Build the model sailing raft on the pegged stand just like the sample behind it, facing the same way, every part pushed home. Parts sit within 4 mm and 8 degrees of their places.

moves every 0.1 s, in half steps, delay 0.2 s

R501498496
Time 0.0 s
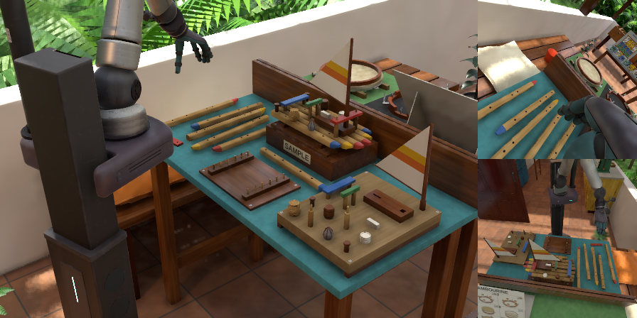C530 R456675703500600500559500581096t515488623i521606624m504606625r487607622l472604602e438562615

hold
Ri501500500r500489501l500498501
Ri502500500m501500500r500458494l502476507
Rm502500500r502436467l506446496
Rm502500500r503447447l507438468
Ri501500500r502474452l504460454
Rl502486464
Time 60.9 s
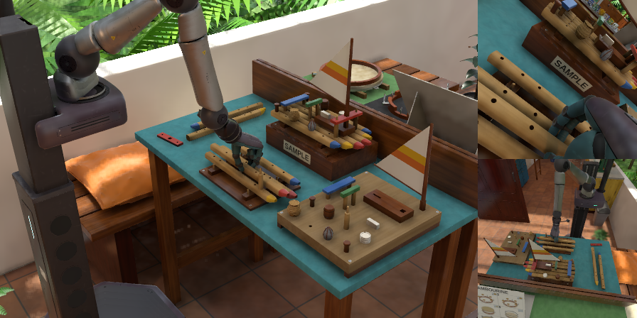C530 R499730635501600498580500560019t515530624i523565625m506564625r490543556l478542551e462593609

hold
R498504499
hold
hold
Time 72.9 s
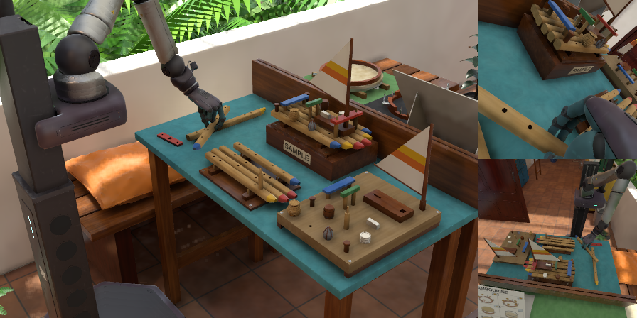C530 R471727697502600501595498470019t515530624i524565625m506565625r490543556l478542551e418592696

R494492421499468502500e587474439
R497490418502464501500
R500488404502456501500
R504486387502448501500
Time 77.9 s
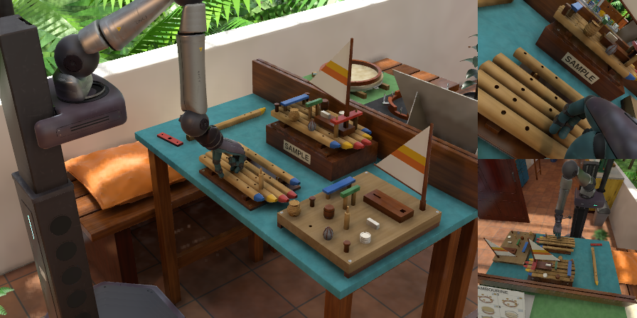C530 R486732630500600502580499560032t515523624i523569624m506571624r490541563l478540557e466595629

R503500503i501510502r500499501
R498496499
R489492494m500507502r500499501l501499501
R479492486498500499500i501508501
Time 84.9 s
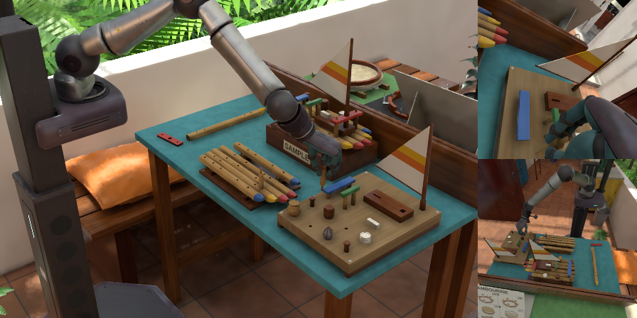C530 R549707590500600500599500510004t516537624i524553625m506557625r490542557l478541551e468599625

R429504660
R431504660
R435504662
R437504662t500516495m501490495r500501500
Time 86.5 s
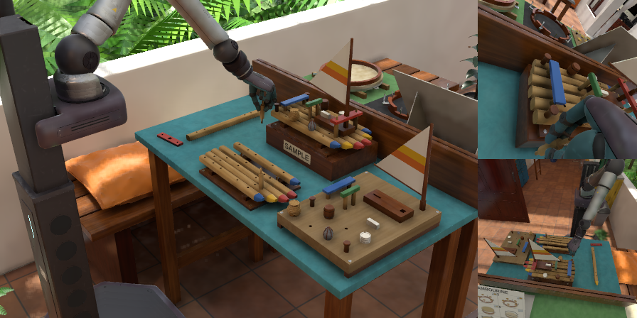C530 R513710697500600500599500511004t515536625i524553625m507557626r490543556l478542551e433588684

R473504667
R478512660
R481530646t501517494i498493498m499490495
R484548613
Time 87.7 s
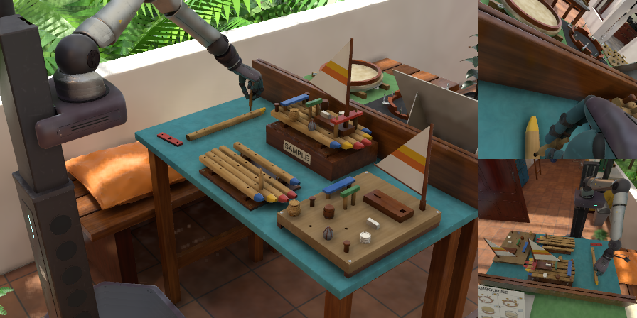C530 R505724748500600500599500511004t515536624i524553626m507557626r490543556l478542551e428611701

hold
hold
R499498496
R500498494
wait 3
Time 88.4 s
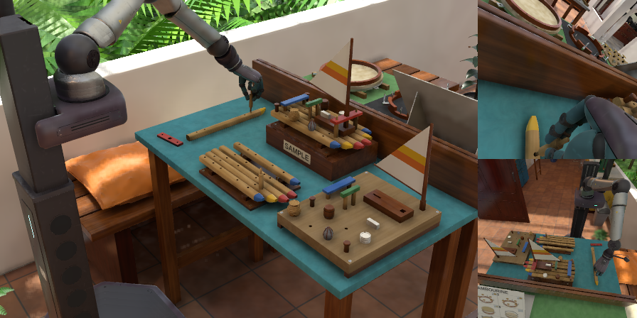C530 R505725748500600500599500511004t515536624i524553626m507557626r490543556l478542551e428612701

hold
R496498499502500494500
R494498500501500490500
R492500499501500490500
R494502498
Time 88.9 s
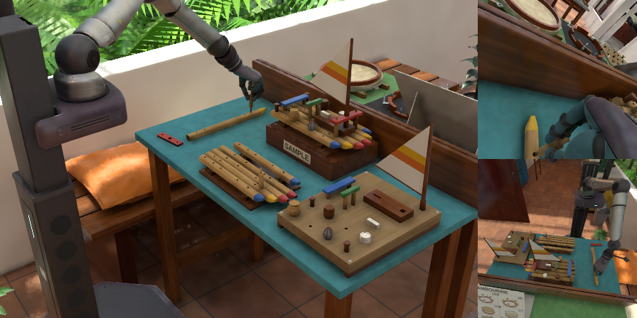C530 R506725747500600500599500511004t515536624i524553626m507557626r490543556l478542551e428612701

R499504497
R501508498
R501510498
R499510497501500498500
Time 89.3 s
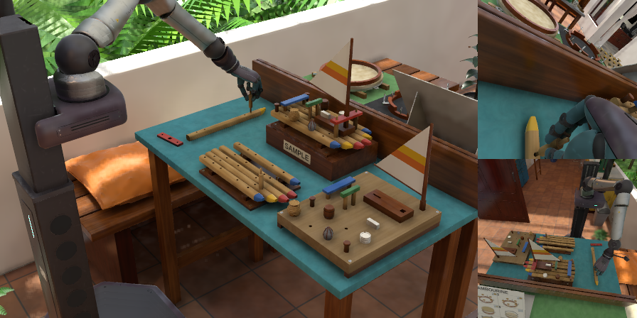C530 R505725747505600501599495511004t515536624i524553626m507557626r490543556l478542551e423613704

R497510497503500497500
R496510494504500495500
R499512496499500502500
R503510499495500507500
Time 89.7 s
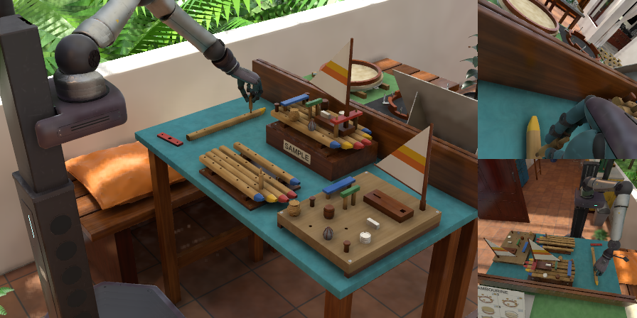C530 R505727748506600502599494511004t515536624i524553626m507557626r490543556l478542551e422615705

R503510497499500504500
R498510495503500497500
R495512496501500498500e499508502
R499512497497500503500e522506491
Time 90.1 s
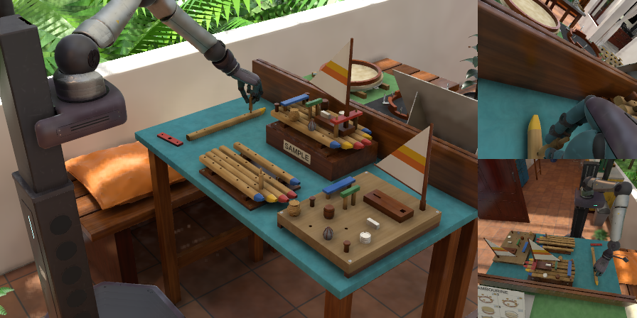C530 R505728748504600501599496511004t515536624i524553626m507557626r490543556l478542551e424616705

R501512498499500502500e517508495
R499512496503500497500
R497512497501500498500
R499512497497500503500
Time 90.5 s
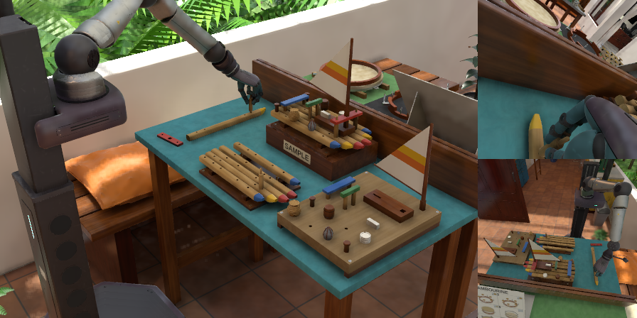C530 R505729748505600501599495511004t515536624i524553626m507557626r490543556l478542551e425616704

R499512496499500502500
R498512493503500497500
R498512495500500500500
R499512497496500505500
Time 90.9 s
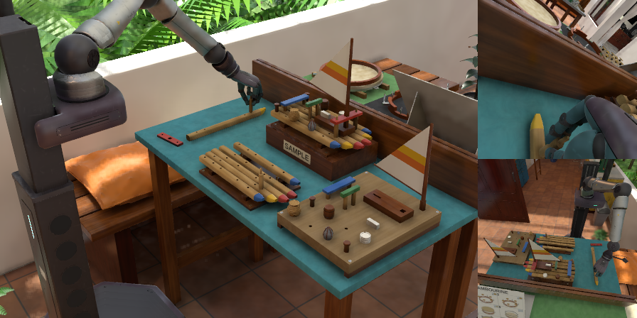C530 R505730748505600501599495511004t515536624i524553626m507557625r490543556l478542551e425617704

R501512498496500505500
R499512496500502500500
hold
hold
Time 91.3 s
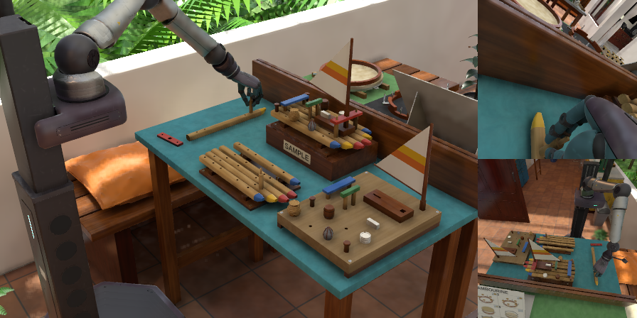C530 R505731748504600500599496511004t515536624i524553626m507557625r490543556l478542551e426618704

hold
hold
R498508495t501512496i499495498m499492496
R498504495t500504499i500498499m500497499
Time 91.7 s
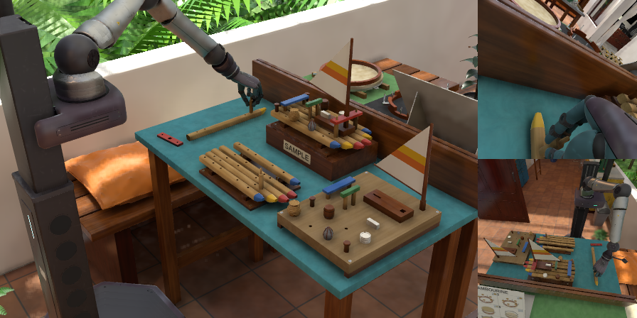C530 R505731748505600501599494510004t515536624i524553626m507557625r490543556l478542551e425618705

R498502495t500499500i500501500m500501500
R498500495t500497500i500503500m500503500
Rt500495500i500505500m500505500
R497496497t500491499i499512499m500510499r500499502l500498504
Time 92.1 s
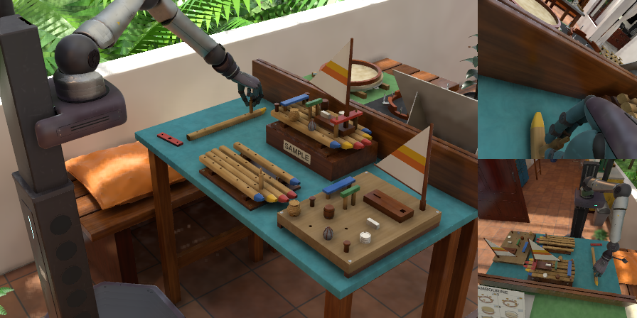C530 R505731748505600501599495510008t515534625i524555626m507558626r490543556l478542551e425618705

R499488497t500493500i499513500m500509500r500498506l500499503
R499480497t500497500i499508500m500504500r500499505l501498506
R499466497i500502500r500499503l501499503
R499454496m500498500r500500502l500500502
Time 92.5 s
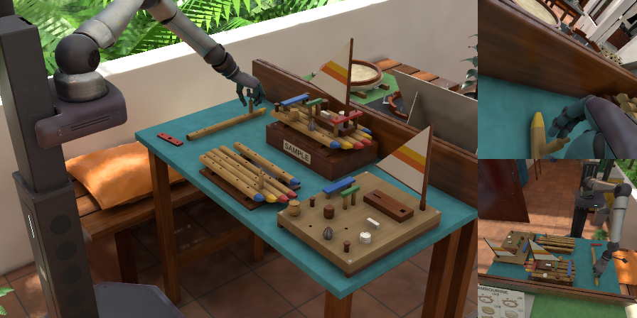C530 R505730748505600501599495510025t515527624i523566625m507567625r490541560l478540554e424617705

R501442498r500500502l500500502
R499440496r500500502
R501446498r500500502
R499460497r500500502l500500502
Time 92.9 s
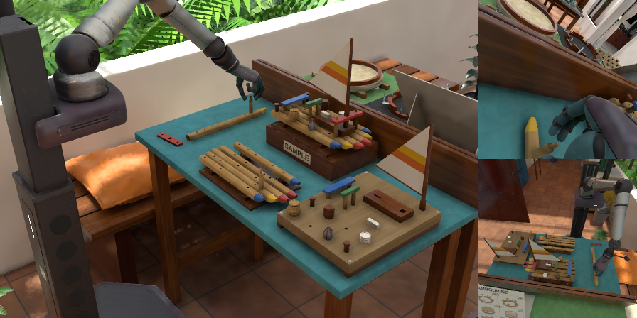C530 R505723748505600501599495510024t515527624i524566625m507566625r490541563l478540557e424612703

R499476497r500500502
R499488497l501500501
Rr500499501l501500501
hold
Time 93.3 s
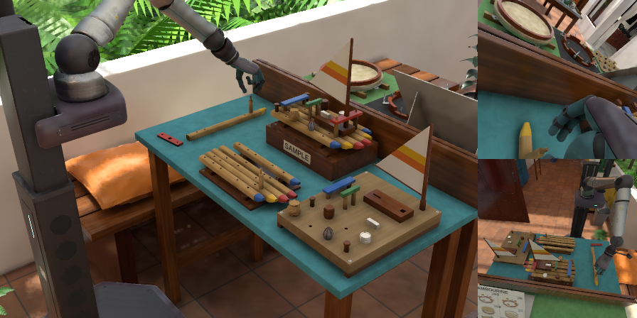C530 R505717748505600501599495510024t515527624i524566625m507566625r490541565l478539559e424606701

hold
R498490495500494500500t500494500i500506500m500507500
R496482494500488500500
R488480487500470500500
R478484479501452503500m500502500
R471494475499434502500
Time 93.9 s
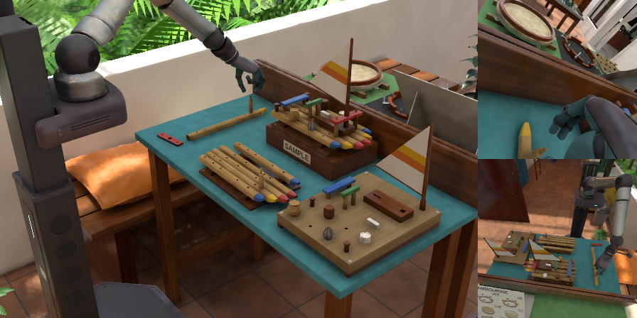C530 R505716747505600501599495513032t515524625i524570625m507571625r490540566l479539560e424605701

R468502472499422502500
R469508474499416502500
R469514474499414502500e592474420
R471516475499414502500e613486400
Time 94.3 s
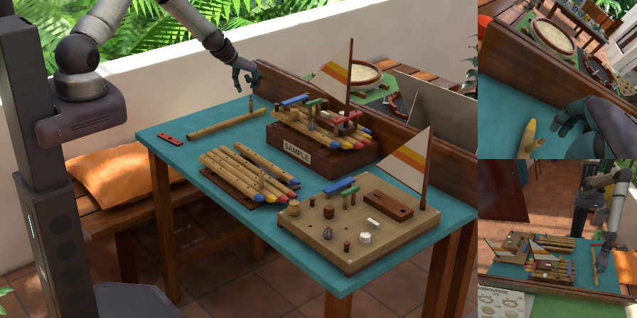C530 R501714744504600502590496543036t515522624i524572625m507573625r490540566l479539560e426598696

R470516477501414503500e606496402
R472514477501414503500e580508428
R470518477499414502500
R469522474497414501500
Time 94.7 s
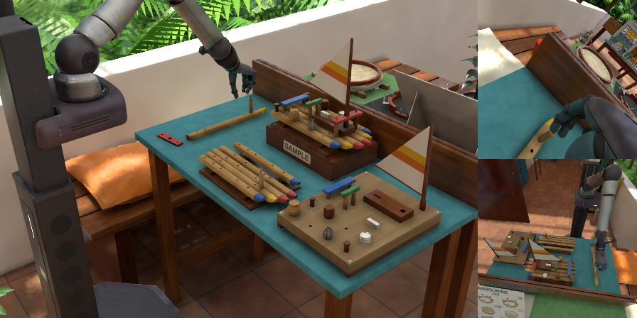C530 R496717741502600502560497580036t515522624i524572625m507573625r490540566l479539560e441595682

R471524475497414501500
R473526474497416503500
R475526474497416501500
R476528477497416501500
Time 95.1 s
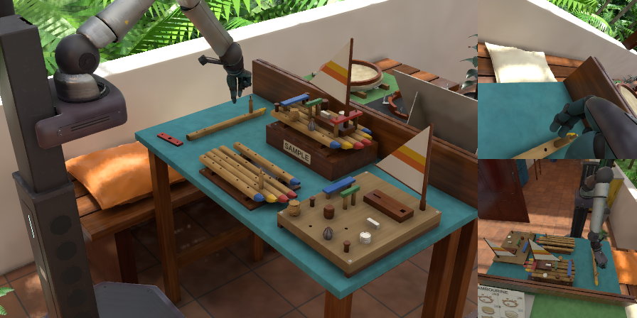C530 R491720738501600502515498599036t515522624i524572625m507573625r490540566l479539560e448598678

R476528479498416499500
R478536479498424499500
R479544482498434499500e519564511
R484544486499456502500
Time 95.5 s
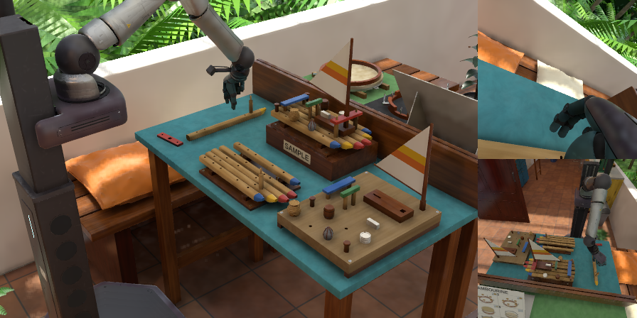C530 R487726734500600501462500593036t515522624i524572625m507573625r490540566l479539560e452608680

R491538490
hold
R497510497
hold
